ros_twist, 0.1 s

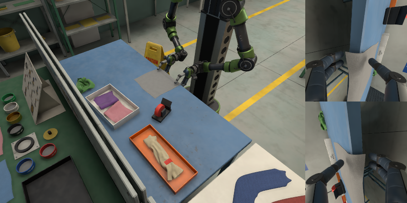R 350 -104 -11, 87 -1 -50, -50 0 -87, 58, tips 0 -38 145, 12 37 147, -12 38 147. L 353 108 -10, 86 0 -50, 50 0 86, 59, tips 0 39 145, 12 -38 147, -12 -37 147. Base. Camera 1140 888 944, -40 -57 -72, -80 60 -3

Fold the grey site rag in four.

right_twist: {linear: {x: -0.001, y: 0.000, z: 0.018}, angular: {x: 0.00, y: 0.00, z: 0.00}}
right_gripper: {position: 0.052}
right_thumb: {thumb_x: 0.000, thumb_y: -0.015, thumb_z: 0.010}
right_index: {index_x: 0.000, index_y: 0.006, index_z: 0.010}
right_middle: {middle_x: 0.000, middle_y: 0.005, middle_z: 0.010}
left_twist: {linear: {x: -0.005, y: 0.005, z: 0.014}, angular: {x: 0.00, y: 0.00, z: 0.00}}
left_gripper: {position: 0.052}
left_thumb: {thumb_x: 0.000, thumb_y: 0.020, thumb_z: 0.000}
left_index: {index_x: 0.000, index_y: -0.010, index_z: 0.000}
left_middle: {middle_x: 0.000, middle_y: -0.010, middle_z: 0.000}
cmd_vel: {linear: {x: 0.000, y: 0.000}, angular: {z: 0.00}}
